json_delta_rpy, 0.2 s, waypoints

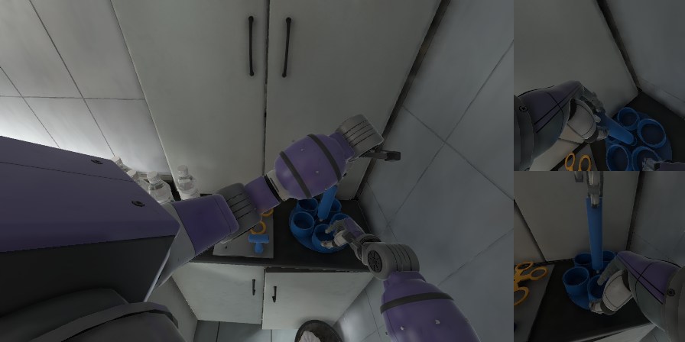R 472 119 889, -11 55 -83, 98 19 0, 21, tips 15 22 124, 15 72 125, 6 44 74, -10 40 66. L 567 170 1037, -1 1 -100, -88 -47 0, 26, tips 16 -25 124, 24 -64 125, 6 -66 125, -10 -43 56. Base. Head 40 40. Camera 66 55 1445, 59 49 -64, 64 -77 0

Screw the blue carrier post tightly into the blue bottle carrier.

{"right": {"position": {"x": -0.1, "y": 0.0, "z": 0.1}, "grip": 0.21, "thumb": {"thumb_x": -0.5, "thumb_y": 0.5, "thumb_z": -0.3}, "index": {"index_x": -0.3, "index_y": 0.4, "index_z": -0.1}, "middle": {"middle_x": 0.0, "middle_y": 0.0, "middle_z": 0.2}, "ring": {"ring_x": 0.0, "ring_y": 0.0, "ring_z": 0.1}}, "left": {"position": {"x": 0.0, "y": 0.0, "z": -5.0}, "rotation": {"roll": 0.0, "pitch": -0.1, "yaw": 0.0}, "grip": 0.11, "thumb": {"thumb_x": 2.5, "thumb_y": -27.7, "thumb_z": -9.1}, "index": {"index_x": -2.1, "index_y": 12.9, "index_z": -4.1}, "middle": {"middle_x": -0.8, "middle_y": 13.6, "middle_z": -5.0}, "ring": {"ring_x": 0.0, "ring_y": 0.0, "ring_z": -0.1}}, "base": {"forward": -0.2, "left": -0.1, "turn_left": 0.0}}
